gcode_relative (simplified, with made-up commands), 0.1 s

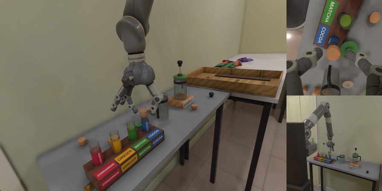R 547 -90 138, -2 0 -100, 99 15 -1, 49, tips 0 -37 176, 30 115 164, 0 35 178, -30 115 164. Base. Camera 250 297 382, 56 -75 -36, -82 -56 -10

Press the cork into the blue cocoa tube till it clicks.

G91 G1 X0.1 Y-0.1 Z6.6 A-0.3 B0.1 C0.0 S49.3
M100 (index) 0.0 1.9 -1.8
M100 (ring) 0.0 1.9 -1.0
